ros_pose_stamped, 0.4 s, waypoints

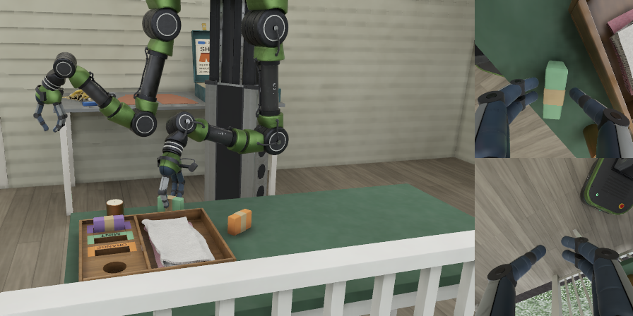R 424 -452 203, 0 0 -100, -45 89 0, 23, tips 0 -20 145, 12 19 147, -12 19 147. L 406 96 48, 0 0 -100, 97 23 0, 45, tips 0 32 146, 12 -30 146, -12 -31 146. Base. Camera 1411 967 575, -81 -51 -28, -54 84 3
right_pose: {position: {x: 0.4244, y: -0.4515, z: 0.2035}, orientation: {x: -0.231, y: 0.973, z: 0.000, w: 0.000}}
right_gripper: {position: 0.0227}
right_thumb: {thumb_x: 0.0000, thumb_y: -0.0204, thumb_z: 0.1454}
right_index: {index_x: 0.0115, index_y: 0.0194, index_z: 0.1466}
right_middle: {middle_x: -0.0115, middle_y: 0.0193, middle_z: 0.1466}
left_pose: {position: {x: 0.4064, y: 0.0957, z: 0.0480}, orientation: {x: -0.619, y: -0.785, z: 0.002, w: 0.000}}
left_gripper: {position: 0.0454}
left_thumb: {thumb_x: 0.0000, thumb_y: 0.0318, thumb_z: 0.1455}
left_index: {index_x: 0.0115, index_y: -0.0305, index_z: 0.1463}
left_middle: {middle_x: -0.0115, middle_y: -0.0308, middle_z: 0.1465}
base: {forward: 0.0000, left: 0.0000, turn_left: 0.000}

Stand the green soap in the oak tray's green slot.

right_pose: {position: {x: 0.4246, y: -0.4515, z: 0.2034}, orientation: {x: -0.231, y: 0.973, z: 0.001, w: 0.000}}
right_gripper: {position: 0.0225}
right_thumb: {thumb_x: 0.0000, thumb_y: -0.0202, thumb_z: 0.1454}
right_index: {index_x: 0.0115, index_y: 0.0193, index_z: 0.1466}
right_middle: {middle_x: -0.0115, middle_y: 0.0190, middle_z: 0.1465}
left_pose: {position: {x: 0.4068, y: 0.0961, z: 0.0485}, orientation: {x: -0.619, y: -0.785, z: 0.001, w: 0.000}}
left_gripper: {position: 0.0323}
left_thumb: {thumb_x: 0.0000, thumb_y: 0.0237, thumb_z: 0.1455}
left_index: {index_x: 0.0115, index_y: -0.0242, index_z: 0.1463}
left_middle: {middle_x: -0.0115, middle_y: -0.0228, middle_z: 0.1464}
base: {forward: 0.0001, left: -0.0002, turn_left: 0.000}
